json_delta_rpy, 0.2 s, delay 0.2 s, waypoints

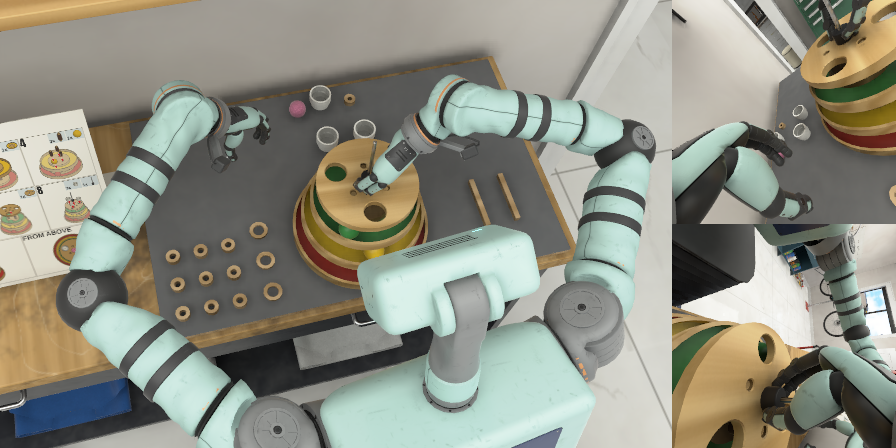R 478 -62 198, 40 24 -88, -50 87 1, 19, tips 12 23 105, 20 55 106, 6 54 106. L 612 106 184, 0 0 -100, -39 92 0, 44, tips 12 -11 105, 20 -68 106, 5 -67 105. Base. Camera -42 256 1226, 40 -20 -89, -36 -93 5

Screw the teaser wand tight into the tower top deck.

{"right": {"position": {"x": -0.4, "y": 0.6, "z": -1.3}, "rotation": {"roll": -0.6, "pitch": -0.3, "yaw": -30.4}, "grip": 0.05, "thumb": {"thumb_x": 3.4, "thumb_y": 18.9, "thumb_z": -6.0}, "index": {"index_x": -0.9, "index_y": -7.2, "index_z": -2.3}, "middle": {"middle_x": -0.6, "middle_y": -10.3, "middle_z": -4.2}}, "left": {"position": {"x": -0.1, "y": 0.5, "z": 0.1}, "rotation": {"roll": 0.0, "pitch": 0.0, "yaw": -0.5}, "thumb": {"thumb_x": 0.2, "thumb_y": -0.4, "thumb_z": 0.0}, "index": {"index_x": 0.0, "index_y": -0.2, "index_z": 0.0}, "middle": {"middle_x": 0.0, "middle_y": 0.6, "middle_z": -0.1}}}
